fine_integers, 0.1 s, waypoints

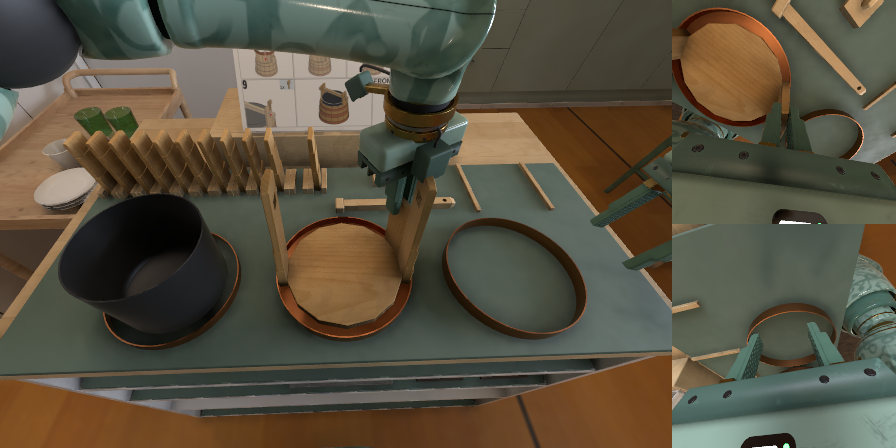R 408 -395 103, 0 33 -94, -100 0 0, 60. L 464 -99 129, 1 -4 -100, 44 -90 4, 9. Base. Camera 202 -3 413, 62 -2 -78, -3 -100 0
40837,-39506,10316,-20420,20314,3483,5988,46426,-9900,12860,30229,6962,-23,914,0,0,0

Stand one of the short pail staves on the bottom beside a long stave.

40805,-39498,10330,-20394,20287,3559,5988,46449,-9889,12656,30182,6818,-53,0,1,12,0
